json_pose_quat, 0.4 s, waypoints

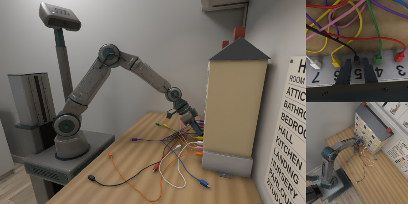R 670 203 923, 60 1 -80, -1 100 1, 23. Base. Camera 680 -521 1268, -31 91 -26, 95 32 -2
{"arm": {"position": [0.670, 0.203, 0.923], "rotation": [0.314, -0.001, 0.949, 0.005], "gripper": 0.023}, "base": [0.000, 0.000, 0.000]}

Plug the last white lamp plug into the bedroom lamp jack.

{"arm": {"position": [0.581, 0.191, 0.971], "rotation": [0.316, -0.039, 0.948, 0.015]}, "base": [0.000, 0.000, 0.001]}
